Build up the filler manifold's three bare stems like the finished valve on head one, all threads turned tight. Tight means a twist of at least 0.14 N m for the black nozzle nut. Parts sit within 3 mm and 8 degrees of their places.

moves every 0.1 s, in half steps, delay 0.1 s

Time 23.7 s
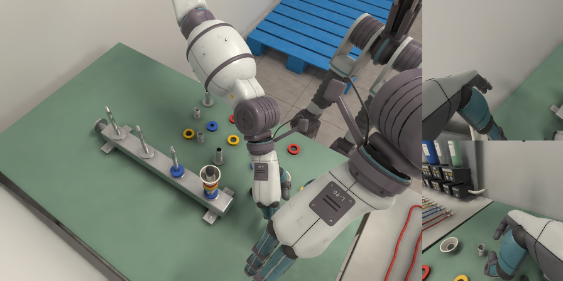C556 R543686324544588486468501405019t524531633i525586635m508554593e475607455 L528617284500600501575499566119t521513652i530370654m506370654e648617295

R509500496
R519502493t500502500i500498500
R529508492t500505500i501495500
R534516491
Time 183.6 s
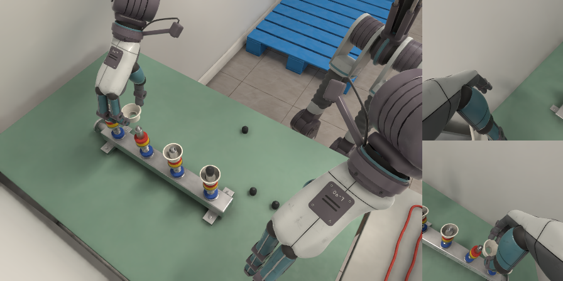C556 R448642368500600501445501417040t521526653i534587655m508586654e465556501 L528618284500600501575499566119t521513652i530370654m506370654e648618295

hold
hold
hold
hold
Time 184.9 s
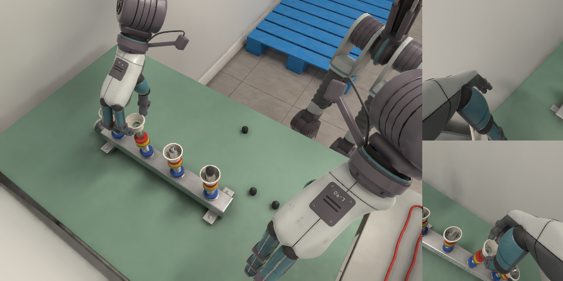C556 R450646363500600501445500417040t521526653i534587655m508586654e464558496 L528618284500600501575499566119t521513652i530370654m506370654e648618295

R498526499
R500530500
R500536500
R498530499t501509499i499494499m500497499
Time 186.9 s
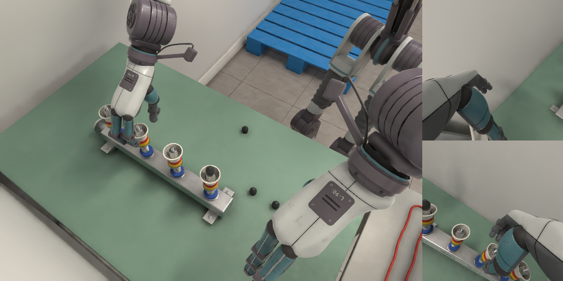C556 R456651361500600500446500416060t521517653i534598655m509598655e464560493 L528617284500600501575499566119t521513652i530370654m506370654e648617295

R596466464501480498500t500511500i500491500m500491500e499484466
R597466462501476498500t500511500i500489500m501490500e501482463
R598472464501474498500t500502500i500498500m500499500e501482461
R600480465500474500500i500499500m500499500e501486452
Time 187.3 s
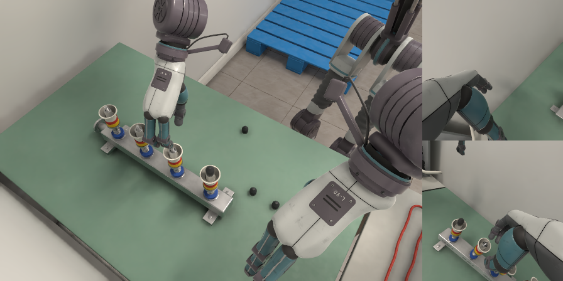C556 R474644354500600500457500410043t521527653i534590655m509590655e464556486 L528617284500600501575499566119t521513652i530370654m506370654e648617295

R596482464500476500500t500501500i500497500m500497500e502488451
R589492466501476498500t500501500i500498500m500499500e502494451
R580506469501478498500t501507499i500496499m500497499e501500452
R571518473500480500500t500502500i500498500m500498500e503508453
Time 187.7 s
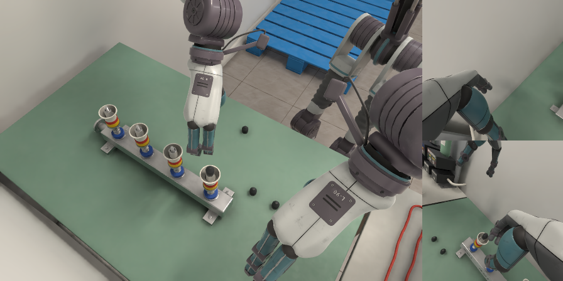C556 R497640346499600500476500403036t521529653i534585655m509586655e464554475 L528617284500600501575499566119t521513652i530370654m506370654e648617296

R566528475500480500500t500503500i500498500m500498500e503514455
R558540480501480498500t500499500i500501500m500501500e504522457
R551558484501480498500i499500500m500499500e503534461
R538564484498480499500i500501500m500499500e503536468
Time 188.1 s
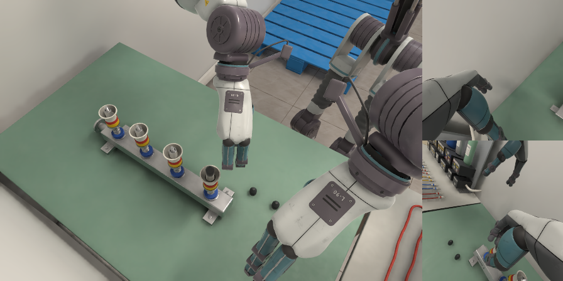C556 R512646341499600501491501400031t521533653i534584655m509585654e465557465 L528618284501600501575499566119t521513652i530370654m506370654e648618295

R531580488498480499500i500499500e505544470
R521592492500480500500e506550473
R516600494500478500500e507552475
R507604498498480499500e507552477
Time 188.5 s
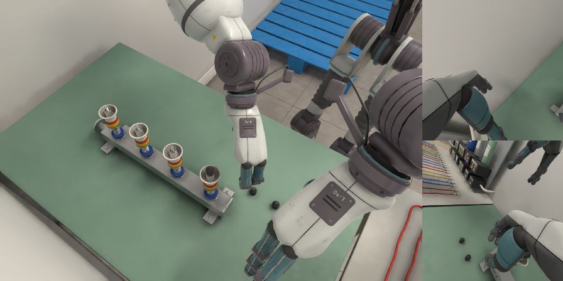C556 R518660338499600501505501400032t521532653i534584655m509584654e466565458 L528617284500600501575499566119t521513652i530370654m506370654e648617295

R502594501498484499500
R500570500500490500500
R500542500
R500520500500498500500
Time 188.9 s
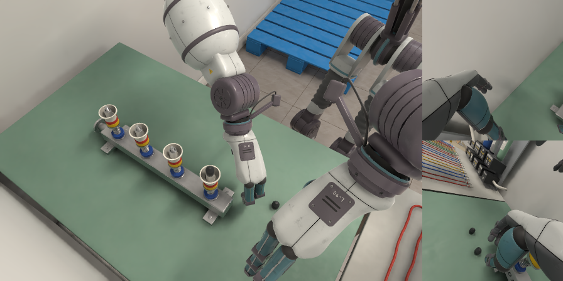C556 R520682338499600501519501402031t521532653i534583655m509584654e467575453 L528618284500600501575499566119t521513652i530370654m506370654e648618295

hold
hold
hold
R510504503
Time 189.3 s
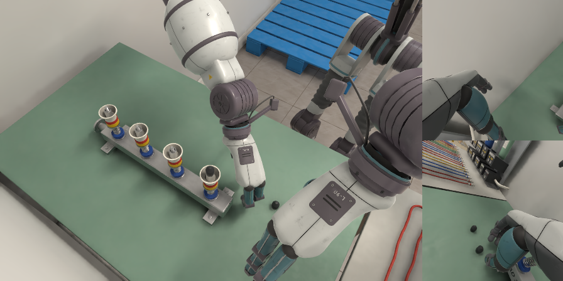C556 R520684337499600500520501402031t521532653i534583655m509584654e468576453 L528617284500600501575499566119t521513652i530370654m506370654e648617295

R519510506t500501500i500499500m500499500
R525524507t500504500i500495500m500495500
R524532505
R516534503t500504500i500495500m500495500
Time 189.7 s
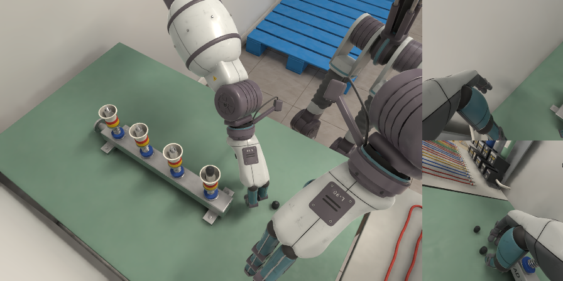C556 R522686338499600501520501402030t521532653i534583655m509583654e468580453 L528618284500600501575499566119t521513652i530370654m506370654e648617295

R504528501t500504500i500495500m500495500
R499516502i500495500m500495500
R500506500t500504500i500495500m500495500
Rt500504500i500495500m500495500
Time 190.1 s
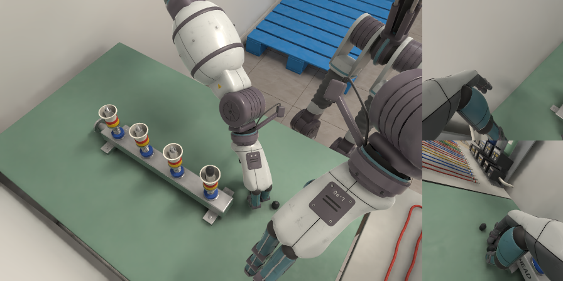C556 R525692339499600501520501402018t522537653i534576655m509576654e469585453 L528617284500600501575499566119t521513652i530370654m506370654e648617295

Rt500504500i500495500m500495500
Rt500499500i500499500m500495500
Rt500503499i500498499m500499499
Rt501509497i499496498m500498498
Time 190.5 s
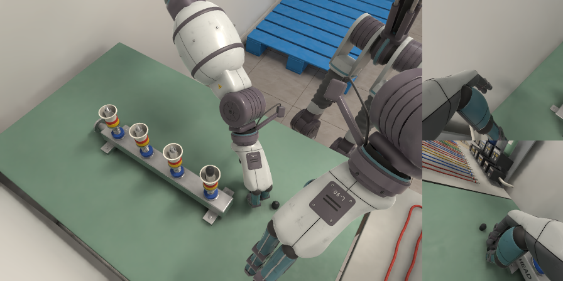C556 R525693339499600500520501402012t521539654i534572655m509571655e469586453 L528617284500600501575499566119t521513652i530370654m506370654e648617295

Rt501513497i499495498m500498498
R500498500t501511497m500496498
R500482500e498484501
R498462499i499494498e495470503
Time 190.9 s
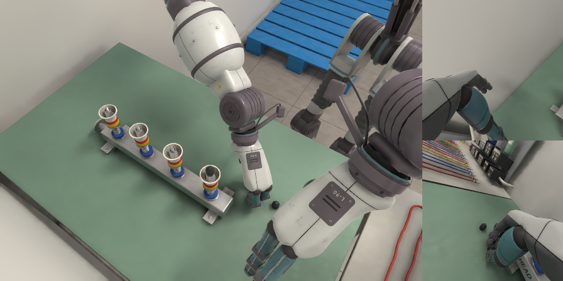C556 R525693339499600501520501402010t522541653i534572655m509571654e469586453 L528617284500600501575499566119t521513652i530370654m506370654e648617295

R496434501500504500500e491454510
R495416503500506500500e488444513
R489400501500508500500e489434518
R483396501501508498500t501510497i498493498m499495498e489430522
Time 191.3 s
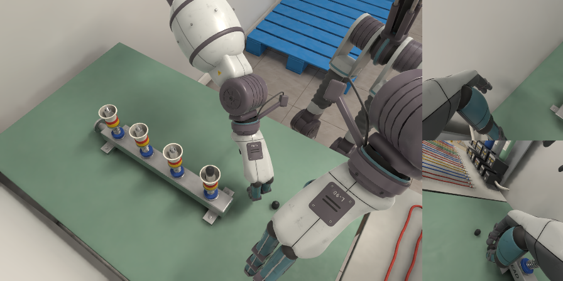C556 R524680339499600500517500401009t522541653i534571655m509571654e467577455 L528618284500600501575499566119t521513652i530370654m506370654e648618295

R474396503501508498500t501512497e492428527
R467406507500508500500t501513496i498492497m499494497e493432529
R452414507500510500500e494436534
R445430509502510501500t501511497i499493498m500496498
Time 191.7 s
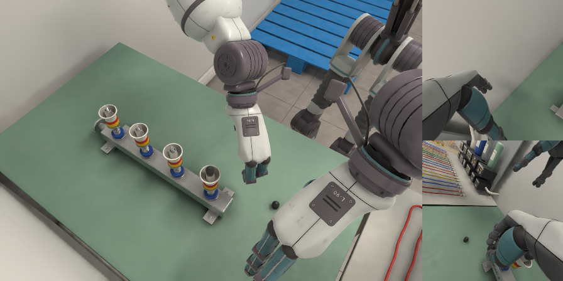C556 R520661340500600500512500401009t522541653i534571655m509570654e465562461 L528618284500600501575499566119t521513652i530370654m506370654e648617295

R432444511502508501500
R421456512500508500500t501509498i499494498m500497499
R410470515501510498500e499476546
R402478515500510500500e498482541
